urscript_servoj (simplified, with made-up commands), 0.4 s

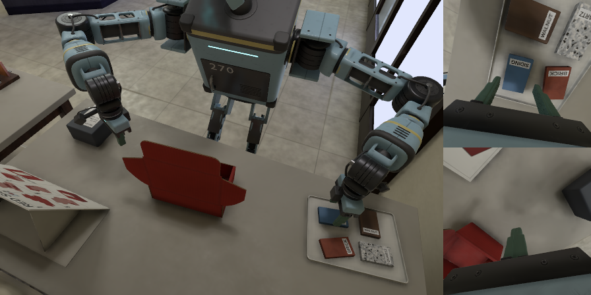R joints 122 52 -97 108 -89 86 -96, 491 -265 136, 0 -1 -100, -48 -88 1, 0. L joints 105 75 -90 103 -95 79 -51, 454 448 57, -1 0 -100, 98 18 -1, 68. Torso joints 400. Base. Camera 937 205 778, -63 -18 -76, -32 95 4
right: servoj([2.1303, 0.9138, -1.6988, 1.8815, -1.5499, 1.5035, -1.6810])
right: rq_move(255)
left: servoj([1.8352, 1.3112, -1.5772, 1.7981, -1.6661, 1.3819, -0.8964])
left: rq_move(96)
set_torso([0.400])
set_base([0.000, 0.000, 0.0000])

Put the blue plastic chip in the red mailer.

right: rq_move(254)
left: servoj([1.8268, 1.2900, -1.6660, 1.7867, -1.6929, 1.2892, -0.8858])
set_base([0.000, 0.000, 0.0002])
